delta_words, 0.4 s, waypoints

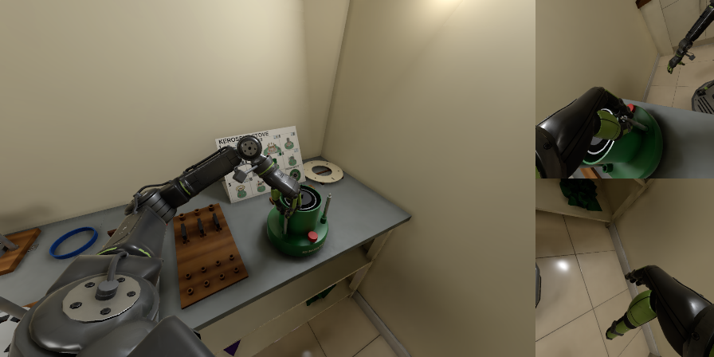R 384 926 -101, 11 97 -20, 49 12 86, 96, tips 15 -12 123, 21 106 124, 4 106 125, -13 107 122, -28 104 102. L 55 396 389, 6 100 -3, -94 7 33, 3, tips 14 -37 125, 25 -55 126, 6 -55 125, -10 -43 56, -22 -41 51. Base. Head 34 35. Camera 1437, 0 57 82, 100 0 0

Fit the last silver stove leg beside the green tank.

R right 0t500500500i500500500r500500500 L up 9 open 30t500515500i499483498m500484500r500501504l500500503
